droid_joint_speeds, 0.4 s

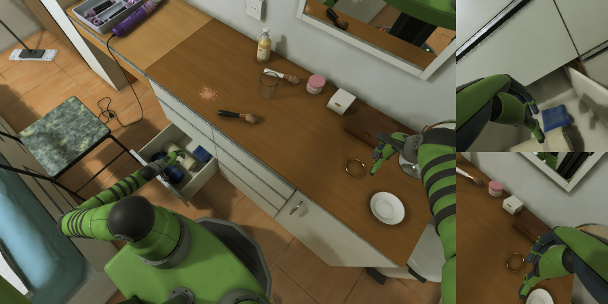R joints -19 22 -10 97 -23 39 11, 645 -188 877, -17 -3 -99, 97 16 -17, 44, tips 15 11 146, 23 70 144, 6 70 143. L joints 127 107 60 101 13 -1 -149, 360 553 283, 39 4 -92, -91 -10 -40, 32, tips 15 -17 147, 23 -63 144, 6 -64 144. Torso joints 252. Camera 168 -55 1536, 30 31 -90, 67 -75 -4

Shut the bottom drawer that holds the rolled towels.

[0.00, 0.00, 0.00, 0.00, 0.00, 0.00, 0.00, 0.62, 0.000, 0.000, 0.000, 0.000, 0.000, 0.000, 0.000, 0.000, 0.000, 0.09, -0.10, -0.03, 0.19, -0.25, -0.14, 0.32, 0.95, 0.000, -0.025, -0.001, -0.001, 0.021, -0.002, 0.000, 0.020, 0.000, 0.000]
